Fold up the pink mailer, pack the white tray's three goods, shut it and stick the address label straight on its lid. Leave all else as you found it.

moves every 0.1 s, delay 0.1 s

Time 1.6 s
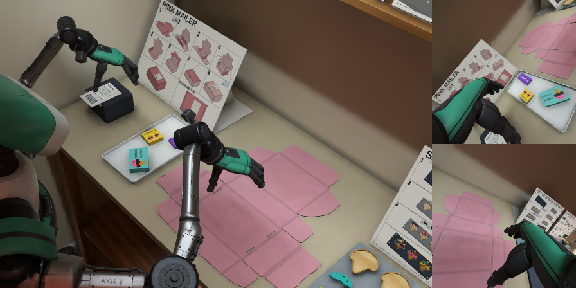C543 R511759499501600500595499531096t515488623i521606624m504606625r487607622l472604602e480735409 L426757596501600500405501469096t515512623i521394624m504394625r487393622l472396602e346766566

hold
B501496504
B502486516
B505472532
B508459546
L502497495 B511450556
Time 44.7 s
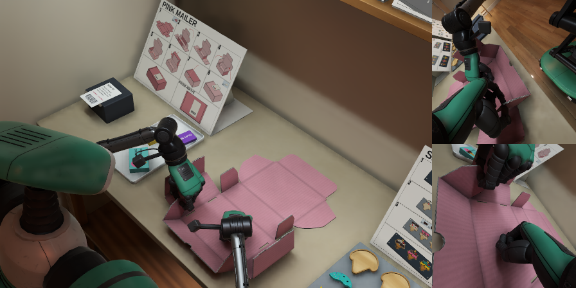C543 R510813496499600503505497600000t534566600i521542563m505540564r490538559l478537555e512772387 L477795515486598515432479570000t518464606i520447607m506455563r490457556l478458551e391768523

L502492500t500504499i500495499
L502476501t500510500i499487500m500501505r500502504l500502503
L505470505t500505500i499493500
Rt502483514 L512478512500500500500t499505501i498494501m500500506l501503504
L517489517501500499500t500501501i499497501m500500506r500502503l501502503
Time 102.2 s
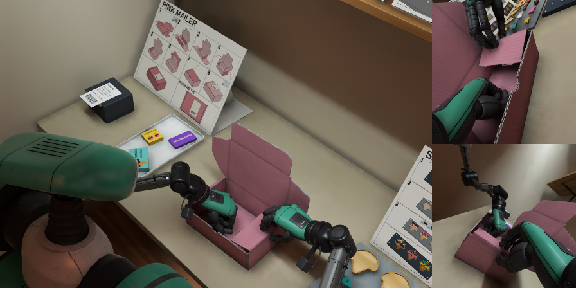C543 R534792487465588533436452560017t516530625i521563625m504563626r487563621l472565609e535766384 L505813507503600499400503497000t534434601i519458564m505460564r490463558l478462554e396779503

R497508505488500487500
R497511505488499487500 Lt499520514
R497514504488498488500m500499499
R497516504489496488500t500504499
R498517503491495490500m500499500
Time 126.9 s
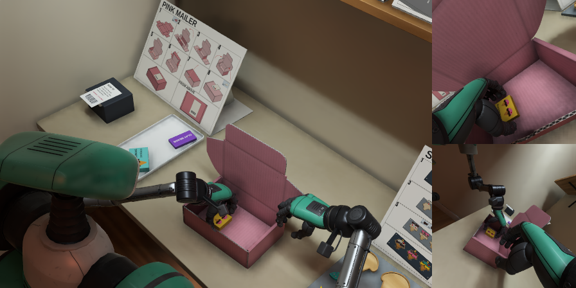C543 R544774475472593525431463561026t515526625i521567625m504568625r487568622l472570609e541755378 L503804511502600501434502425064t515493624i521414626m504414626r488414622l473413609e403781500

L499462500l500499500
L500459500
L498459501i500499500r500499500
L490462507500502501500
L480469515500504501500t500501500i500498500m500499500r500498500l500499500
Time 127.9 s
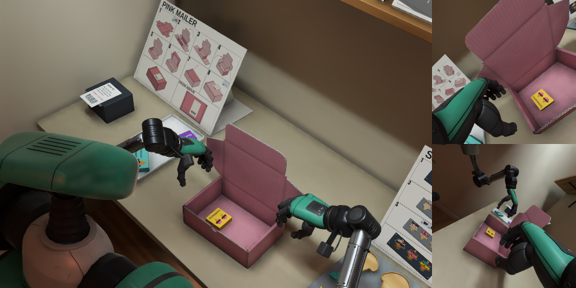C543 R544774475472593525431463561026t515526625i521567625m504568625r487568622l472570609e541755378 L484776526502600500426501433068t515495624i521412626m504412625r487411622l473411609e394773509

L460500533500510501500t500502500i500498500m500498500r500498500l500496499
L460501534500511500500t500502500
L461502535500513500500t500503500i500498500m500498500r500498500l499496499
L464502535500514500500t500502500
L467502535500515500500t500502500i500498500m500498500r500498500l500498499
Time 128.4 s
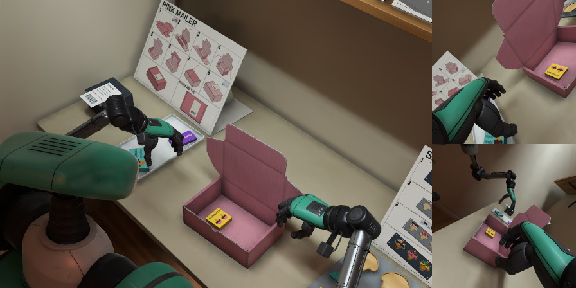C543 R544774475472593525431463561026t515526625i521567625m504568625r487568622l472570609e541755378 L462777544502600500413501451074t515498624i521409626m504409625r487409622l472407608e369767510

L470503534500515500500m500498500l500498499
L472503533500515500500t500502500i500498500m500497500r500497500l500497499
L472504532500516500500t500502500m500498500
L473507531500515500500
L480517523500511500500
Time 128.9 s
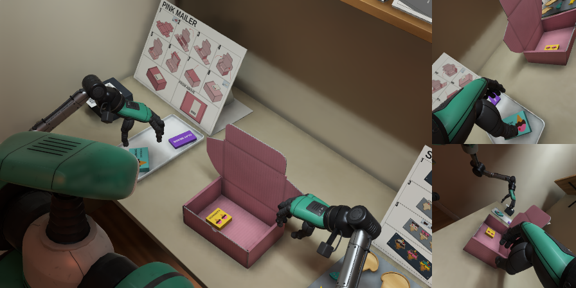C543 R544774475472593525431463561026t515526625i521567625m504568625r487568622l472570609e541755378 L444779564502600499402502480080t515501624i521406626m504406625r487405622l472405607e360760510

L489525513501507500500
L495519506
hold
L500500500500500501500
hold
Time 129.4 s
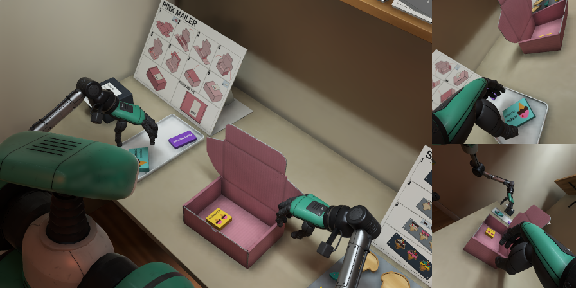C543 R544774475472593525431463561026t515526625i521567625m504568625r487568622l472570609e541755378 L441787567502600499401502486080t515501624i521406626m504406625r487405622l472405607e360762509

hold
L499519500
L499537500
L499539500
L499531500
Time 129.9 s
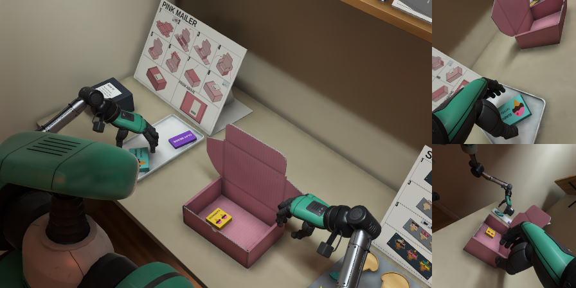C543 R544774475472593525431463561026t515526625i521567625m504568625r487568622l472570609e541755378 L441797567502600499401501486080t515501624i521406626m504406625r487405622l472405607e360764507

L499525500
L500520499
L500511500
hold
L500502500500500500500
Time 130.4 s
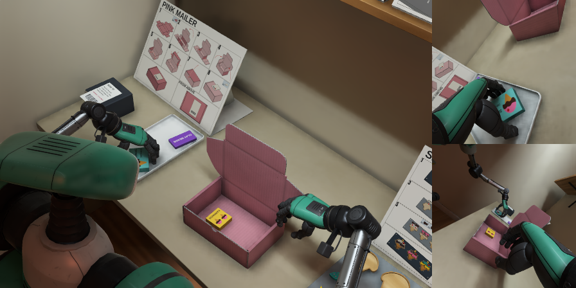C543 R544774475472593525431463561026t515526625i521567625m504568625r487568622l472570609e541755378 L441807568502600500401502486080t515501624i521406626m504406625r487405622l472405607e361768505

hold
L500501500t500498500i500501500m500501500r500502500l500501501
L500499499t500495501
L500498500t500491501i500503500m500503500r500504500l500503501
L500498500t500487500i499505500m500504500
hold
Lt500491500i500505500m500504500
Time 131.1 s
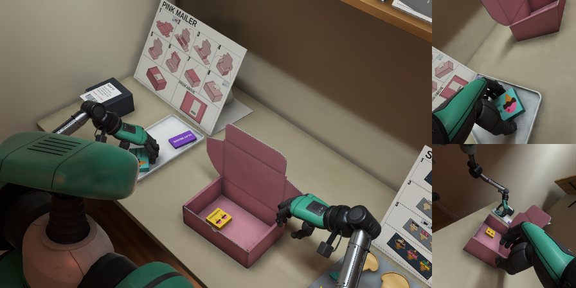C543 R544774475472593525431463561026t515526625i521567625m504568625r487568622l472570609e541755378 L441807568502600500401502486063t515489625i521411626m504410625r487409622l472408608e361768505

Lt500506500i500501500m500502500r500502500l500502501
hold
hold
hold
Lt500499500i500501500m500502500r500502500l500502500
L500499500t500498500i501500500m500501500r500503500
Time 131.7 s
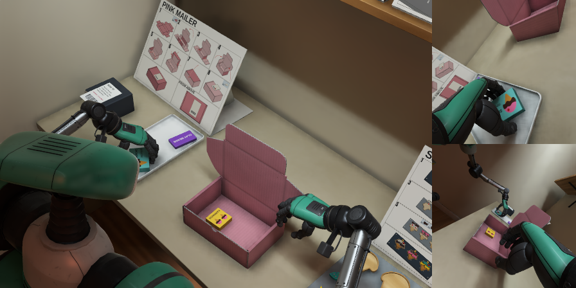C543 R544774475472593525431463561026t515526625i521567625m504568625r487568622l472570609e541755378 L441807568502600500401502486067t515494625i521413626m504412625r487411622l472410609e361767505

Lt500493500i500503500m500502500l500501500
Lt500501500i500499500m499500500
Lt500498500i500502500m500502500
Lt500502500i500500499m500501500
Lt500499500i500501500m500503500r500502500l500503500
Lt500497500i500505500m500505500r500504500l500505500
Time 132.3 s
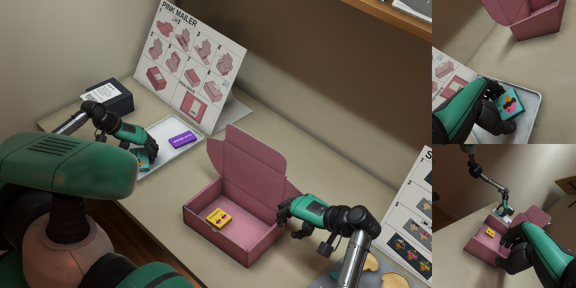C543 R544774475472593525431463561026t515526625i521567625m504568625r487568622l472570609e541755378 L441806568502600500401502486062t515491625i521414625m504414625r488414622l472412609e361767505

Lm500505500r500505500l500505500
Lt500497500m500505500r500505500l500505500
Lt500501500i500501500m500501500r500505500l500504500
Lt500496500i500502500r500505500l500503500
Lt500491499i500504499m500501499r500501499l500502500
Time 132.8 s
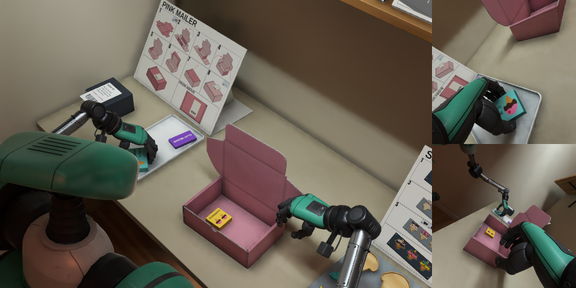C543 R544774475472593525431463561026t515526625i521567625m504568625r487568622l472570609e541755378 L441806568502600500401502486057t515491625i521419626m504419625r487420622l472420609e361767505

Lt500488499i500505500m500502500r500502499
L500498500i500505500m500502500
L500493500t500489499i500508500m500505500l500503500
L499486500t500489499i500508499
L499477500
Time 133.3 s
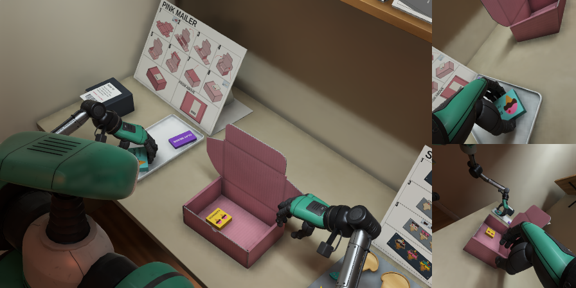C543 R544774475472593525431463561026t515526625i521567625m504568625r487568622l472570609e541755378 L441805568502600500401502486054t516488625i521420626m504420625r487420621l472422609e361767505

L500470500t500488499
L500467500
L500467499
L502466497500499500500
L505466494500497500500
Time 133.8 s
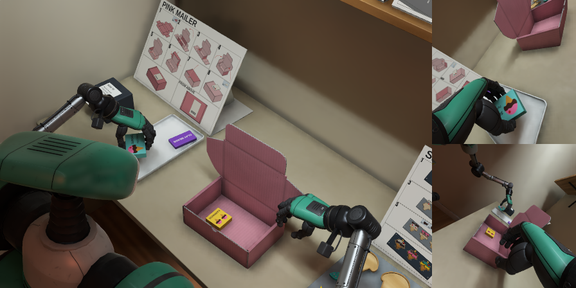C543 R544774475472593525431463561026t515526625i521567625m504568625r487568622l472570609e541755378 L441790567502600500401502486053t516489625i521421625m504421626r487421621l472424609e360762508

L514473483500492500500
L523481473499487501500e502503500
L528490467499484501500e505507499
L530495465500484500500e508508499
L532497463500484499500
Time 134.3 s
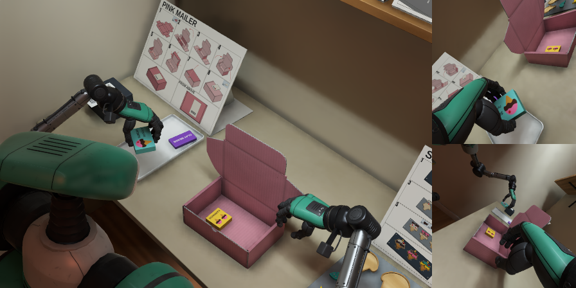C543 R544774475472593525431463561026t515526625i521567625m504568625r487568622l472570609e541755378 L451777555501600500406501466053t516489625i521421625m504421626r487421621l472424609e362762510

L534498462500484499500
L537499462500485500500
L539500463500487500500
L539501464500490500500
L539501465500491499500
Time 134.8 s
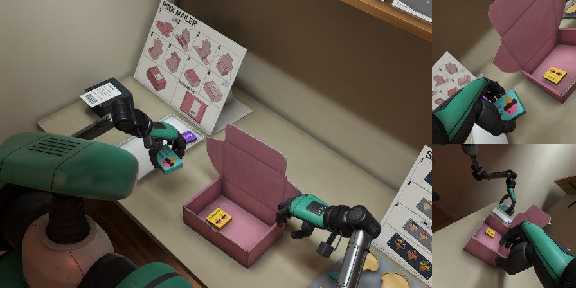C543 R544774475472593525430463561026t515526625i521567625m504568625r487568622l472570609e541755378 L469777537501600500417501444053t516489625i521421625m504421626r487421621l472424609e374768511

L540501466500492499500
L540502467500494500500
L540503468500495500500t499488499
L540503468500495499500
L541503468500496499500
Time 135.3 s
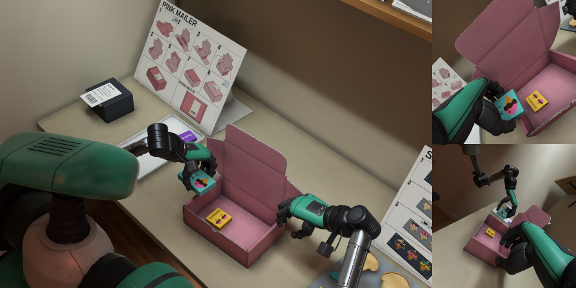C543 R544774475472593525430463561026t515526625i521567625m504568625r487568622l472570609e541755378 L491778519501600500426501433053t516489625i521421625m504421626r487421621l472424609e398773509

L541503468500496499500
L540503468500495499500e542495486
L539504469500495500500e538486493
L531509475501497500500e527482501
L521514483500498499500e516489500
